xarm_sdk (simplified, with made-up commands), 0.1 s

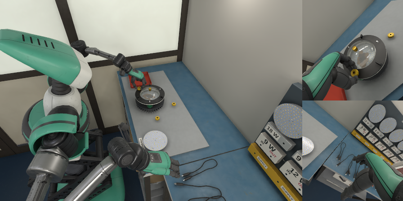R 387 -391 1017, 0 0 -100, 100 0 0, 96, tips 15 -12 123, 21 106 124, 4 106 125, -13 107 122, -28 104 102. L 454 235 907, -1 0 -100, -98 18 1, 18, tips 15 -31 123, 24 -63 125, 6 -65 125, -10 -41 57, -21 -41 52. Base. Camera 296 -664 1605, 19 72 -67, 96 -27 -1
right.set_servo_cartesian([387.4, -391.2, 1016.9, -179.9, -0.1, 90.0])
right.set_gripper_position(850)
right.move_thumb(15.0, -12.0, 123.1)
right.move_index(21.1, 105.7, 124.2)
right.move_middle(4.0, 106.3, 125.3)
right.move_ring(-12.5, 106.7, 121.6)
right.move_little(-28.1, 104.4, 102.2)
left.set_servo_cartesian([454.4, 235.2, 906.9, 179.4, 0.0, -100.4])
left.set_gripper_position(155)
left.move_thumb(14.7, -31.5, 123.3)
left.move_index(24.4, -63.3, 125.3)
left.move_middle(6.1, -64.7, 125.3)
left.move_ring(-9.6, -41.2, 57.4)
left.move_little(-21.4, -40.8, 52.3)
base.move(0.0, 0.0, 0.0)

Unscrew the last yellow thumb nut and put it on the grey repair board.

right.set_servo_cartesian([387.2, -390.9, 1017.0, -179.9, -0.1, 90.0])
right.move_thumb(14.9, -12.0, 123.1)
left.set_servo_cartesian([454.4, 234.1, 906.7, 179.8, 0.6, -73.7])
left.set_gripper_position(26)
left.move_thumb(15.7, -42.0, 120.1)
left.move_index(22.5, -55.4, 123.1)
left.move_middle(5.8, -58.1, 123.1)
left.move_ring(-10.6, -42.0, 56.7)
left.move_little(-21.4, -41.6, 50.6)
base.move(-0.1, -0.1, 0.0)
